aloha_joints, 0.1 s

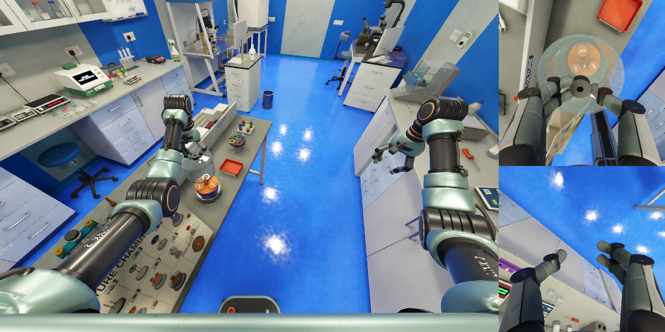R joints 43 40 72 32 -114 -41, 563 -529 332, 8 -2 -100, 88 46 7, 45, tips 0 -31 146, 12 30 147, -12 31 147. L joints 55 0 56 0 -112 89, 659 236 293, 0 0 -100, -2 -100 0, 22, tips 0 20 145, 12 -20 146, -12 -19 146. Torso joints 928. Base. Head 0 48. Camera 134 -3 808, 67 0 -75, 0 -100 0
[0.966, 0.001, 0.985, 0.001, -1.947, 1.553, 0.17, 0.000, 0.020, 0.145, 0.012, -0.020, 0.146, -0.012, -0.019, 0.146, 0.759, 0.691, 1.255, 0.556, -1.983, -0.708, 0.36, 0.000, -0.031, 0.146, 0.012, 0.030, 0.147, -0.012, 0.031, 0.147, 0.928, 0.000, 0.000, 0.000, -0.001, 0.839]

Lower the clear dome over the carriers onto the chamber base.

[0.959, -0.003, 0.998, -0.001, -1.952, 1.556, 0.06, 0.000, 0.006, 0.140, 0.012, -0.008, 0.141, -0.012, -0.009, 0.143, 0.758, 0.692, 1.256, 0.558, -1.983, -0.708, 0.36, 0.000, -0.031, 0.146, 0.012, 0.030, 0.147, -0.012, 0.030, 0.147, 0.928, 0.000, 0.000, 0.000, 0.002, 0.839]
